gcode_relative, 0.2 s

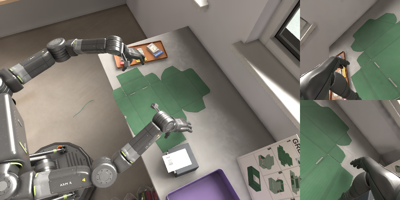R 770 -203 813, -7 -12 -99, 99 11 -9, 96, tips 15 -12 123, 21 106 124, 4 106 125, -13 107 122, -28 104 102. L 708 211 882, -9 8 -99, -99 -9 8, 96, tips 15 12 123, 21 -106 124, 4 -106 125, -13 -107 122, -28 -104 102. Base. Camera 480 -507 1817, 21 45 -87, 92 -40 1

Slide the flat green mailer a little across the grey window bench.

T2 G91 G1 X11.8 Y8.0 Z-35.3 A0.3 B0.3 C0.4 S96.0
